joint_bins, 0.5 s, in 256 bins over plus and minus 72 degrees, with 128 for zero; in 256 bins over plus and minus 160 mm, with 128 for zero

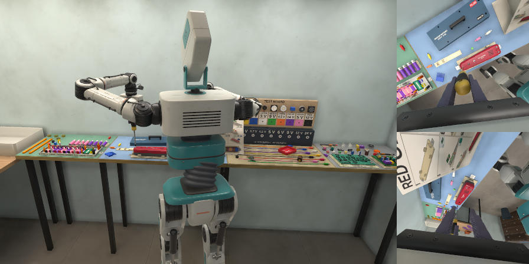R joints 74 38 -62 115 -82 70 -17, 400 18 242, 0 68 -73, -100 0 0, 44. L joints 121 59 -111 108 107 -92 11, 425 295 228, 0 0 -100, -57 -82 0, 35. Torso joints 381. Base. Camera -1049 264 712, 91 -23 -35, -24 -97 2

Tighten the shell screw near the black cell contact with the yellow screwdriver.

128 128 128 128 128 128 128 87 132 126 123 129 130 130 208 3 128 128 128 128
